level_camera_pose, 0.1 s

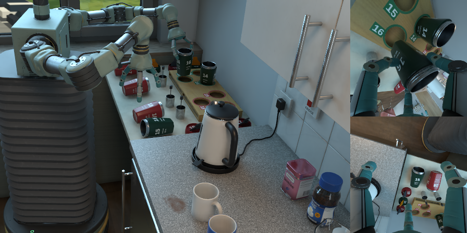R -89 703 1383, 0 100 0, -5 0 100, 142, tips 0 -82 147, 71 41 147, -71 41 147. L 88 808 1991, 34 83 -44, 94 -31 14, 73, tips 0 52 146, 24 -16 144, -45 -27 147. Base. Camera 1827, 3 51 86, 100 -6 0
R478676596500600500495500600142t500500500i500500500m500500500 L522702748534583456594469514073t500500500i500500500m500500500 B500500500

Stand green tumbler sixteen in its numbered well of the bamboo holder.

L525705752533583455594472519058t499471494i501500501m530537486
